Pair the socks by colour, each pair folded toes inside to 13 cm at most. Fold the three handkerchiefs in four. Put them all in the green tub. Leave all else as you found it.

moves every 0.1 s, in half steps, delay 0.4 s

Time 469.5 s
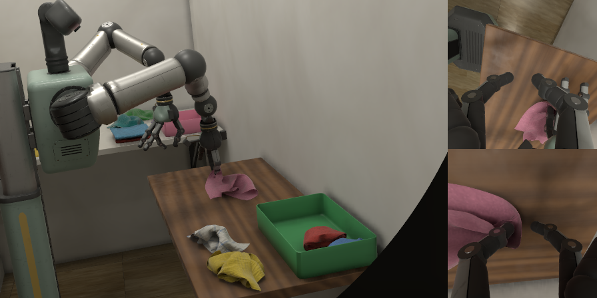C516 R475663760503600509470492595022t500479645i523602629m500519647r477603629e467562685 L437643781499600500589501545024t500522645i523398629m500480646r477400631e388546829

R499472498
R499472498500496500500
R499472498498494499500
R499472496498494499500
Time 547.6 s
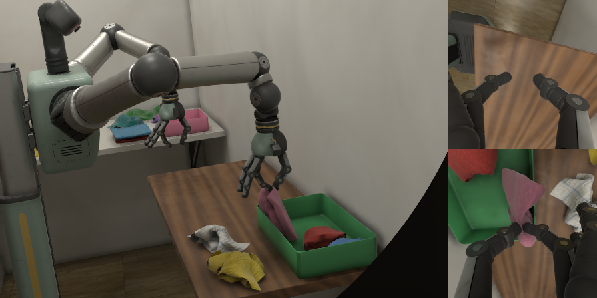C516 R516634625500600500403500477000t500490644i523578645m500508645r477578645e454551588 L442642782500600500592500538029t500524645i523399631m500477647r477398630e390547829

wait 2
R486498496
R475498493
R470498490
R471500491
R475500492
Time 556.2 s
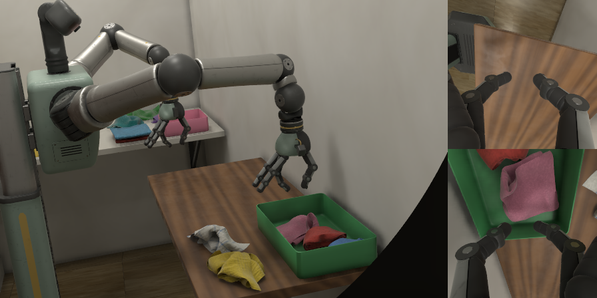C516 R532638633500600500403500477030t500475645i523602629m500523647r477603629e467554603 L442642782500600500592500538029t500524645i523399631m500477647r477398630e390547829

R508532502499500504500t500502499
R510536503498500506500t500506498i500497502m500493498r500497503
R512540503497500505500t500503500i500501500m500497500r500501500
R510540501497500505500t500504500m500496500
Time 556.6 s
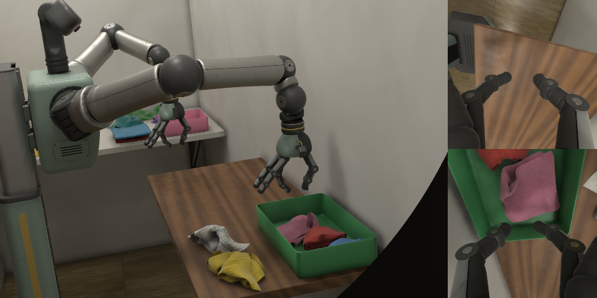C516 R533641633499600500403499477028t500476645i523602629m500522647r477603629e468556605 L442642782500600500592500538029t500524645i523399631m500477647r477398630e390547829

R509538498498500508500t500503501m500497501
R508534494498500506500t500504500m500496500
R507528489499498504500t500500501m500499500r500501499
R505522481t500504499i500498502m500494498r500499500
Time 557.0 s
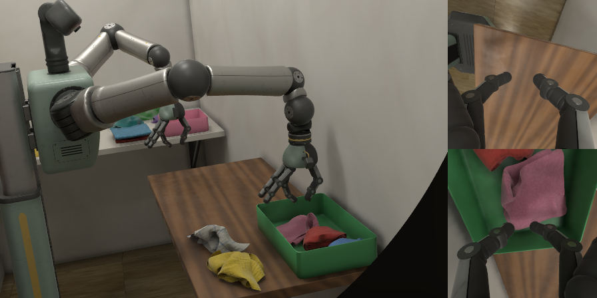C516 R536650634494600498403493477020t500480645i523602629m500518646r477602630e472560612 L442642782500600500592500538029t500524645i523399631m500477647r477398630e390547829

R505518472t500501500i500500501m500499500r500501499
R507514467498500499500t500502500m500499500
R509514467t500504499i500498502m500495499r500502498
R508512471500500500500t500501500i500500499m500501500r500503497
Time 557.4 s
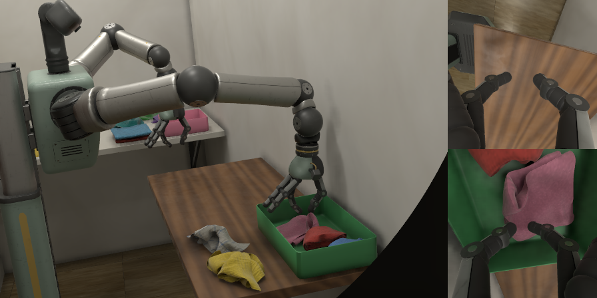C516 R538657631490599497403489477012t500484645i523602629m500513646r477600632e475565617 L442642782500600500592500538029t500524645i523399631m500477647r477398630e390547829

R504510476t500503499i500500499m500496499r500502498
R502510478t500500501i500502498m500502501r500504496
R501508482i500502498
R502508486
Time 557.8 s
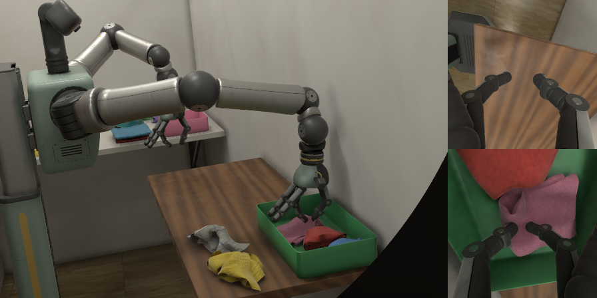C516 R540660625489599497403489477007t500486644i523601631m500511645r477599632e476568619 L442642782500600500592500538029t500524645i523399631m500477647r477398630e390547829

R501506488
R498504491
R497500495i500503498
hold
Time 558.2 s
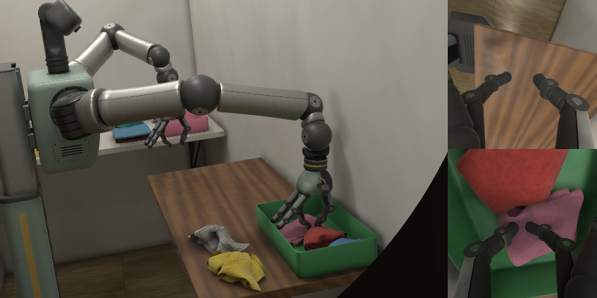C516 R541662621489599497403489477009t500486645i523599633m500512646r477600632e477570619 L442642782500600500592500538029t500524645i523399631m500477647r477398630e390547829

Ri500504496
hold
hold
R496484501
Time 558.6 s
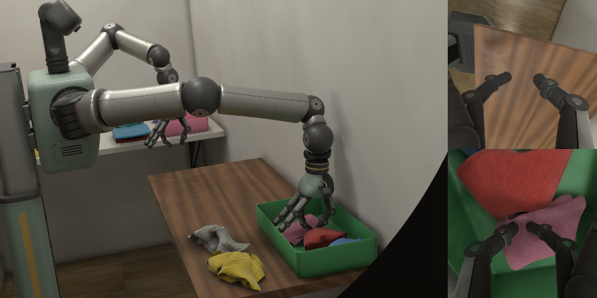C516 R542663619489599497403489477009t500486645i523600632m500512646r477600632e477571619 L442642782500600500592500538029t500524645i523399631m500477647r477398630e390547829

R496466501501498498500t500499499m500501500
R494454500501498496500
R492452500501498496500t500499500m500501500
R491450502501496498500
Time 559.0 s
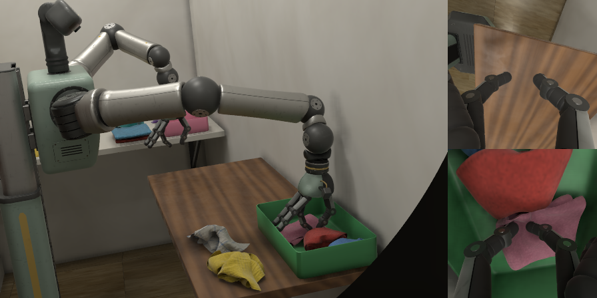C516 R542661619490599497403489477009t500486645i523602629m500513646r477600632e477571619 L442642782500600500592500538029t500524645i523399631m500477647r477398630e390547829

R489450503502494499500t500498500m500502500
R479450501503486495500t500497500m500503500
R469452498504478493500t500498500m500502500e465458443
R454460494504472493500t500496500m500504500
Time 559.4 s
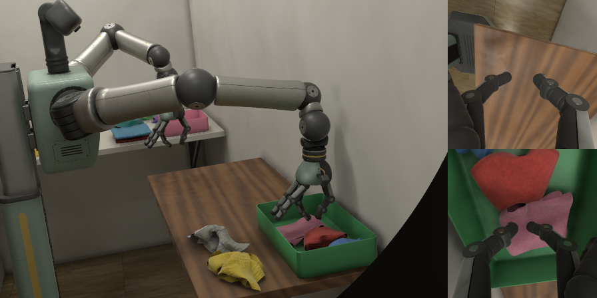C516 R541652619492600497404492475011t500485645i523603629m500513646r477600632e474564615 L442642782500600500592500538029t500524645i523399631m500477647r477398630e390547829

R443472496504470493500t500498500m500502500
R434486493503468495500t500495500m500505500
R426496489501466498500t500498500m500502500
R419502487499464502500t500496500m500504500
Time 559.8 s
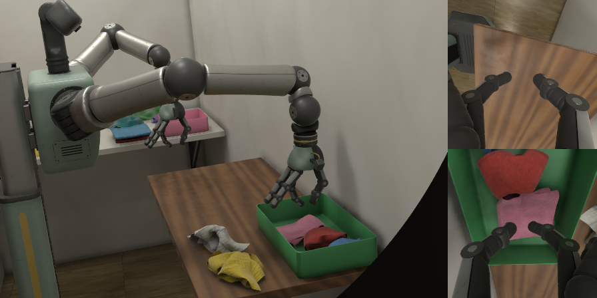C516 R535643619497600499408497460016t500482645i523603629m500516646r477600632e467556603 L442642782500600500592500538029t500524645i523399631m500477647r477398630e390547829

R413502486499464502500t500498500m500501500
R413504484499466502500t500495500m500504500
R420504483499468502500t500498500m500502500e452512453
R431504486499470502500t500496500m500505500e458504464
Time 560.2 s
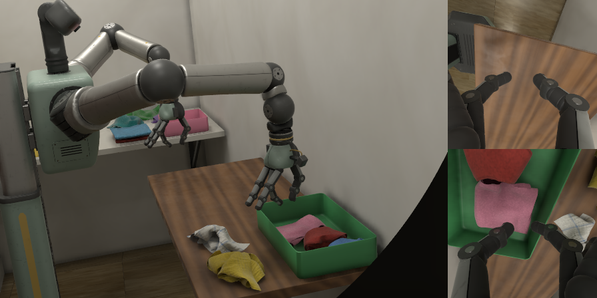C516 R520641617500600500421500438024t500479645i523603629m500520646r477600632e455556586 L442642782500600500592500538029t500524645i523399631m500477647r477398630e390547829

R442508491500472500500t500497500e464504472
R452518494500478500500e473514476
R460526496501482502500m500501500
R468534496501486502500
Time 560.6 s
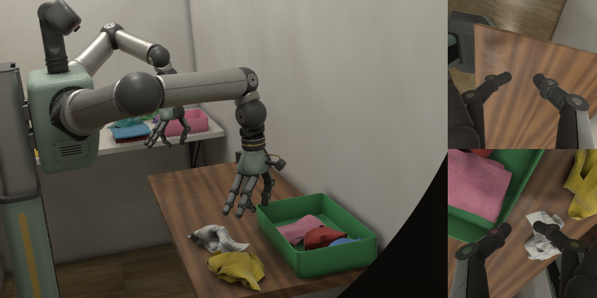C516 R503642614500600499439500421031t500475645i523603629m500523646r477600632e444559575 L442642782500600500592500538029t500524645i523399631m500477647r477398630e390547829

R474538495500488500500
R480534497500490500500e494530490
R484526498500492500500e499526496
R490514499e502510501
